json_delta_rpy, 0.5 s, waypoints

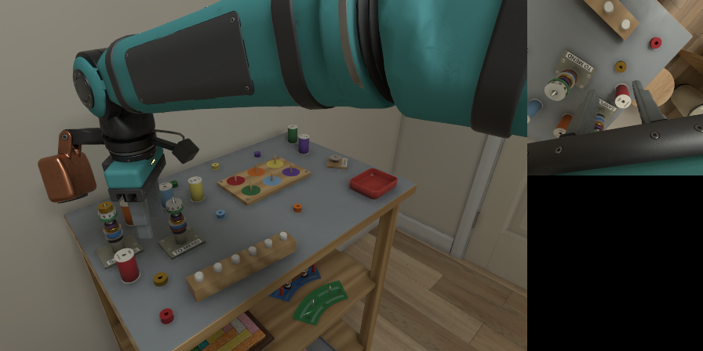R 642 68 126, 0 0 -100, -74 68 0, 46. Camera 182 214 456, 66 -56 -50, -66 -75 -3

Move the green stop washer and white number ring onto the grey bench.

{"arm": {"position": {"x": 56.7, "y": -66.8, "z": 9.5}, "rotation": {"roll": -0.1, "pitch": -0.3, "yaw": -46.0}}}
